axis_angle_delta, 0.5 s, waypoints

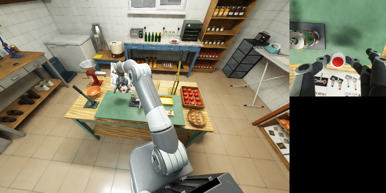R 758 104 167, 0 3 -100, 42 90 3, 41, tips 0 -34 176, 30 94 176, 0 31 178, -30 94 176. Base. Head -19 49. Camera 14 131 896, 62 -21 -75, -33 -94 0

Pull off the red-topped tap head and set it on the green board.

position: 1.9 1.4 -8.2; rotation: 0.21 -0.98 0.01 0.7; gripper: 2.6; thumb: 0.0 1.3 -0.3; index: 0.0 0.0 0.0; middle: 0.0 -1.9 -0.6; ring: 0.0 0.0 0.0
base: 0.0 0.0 0.0
head: 0.1 0.1
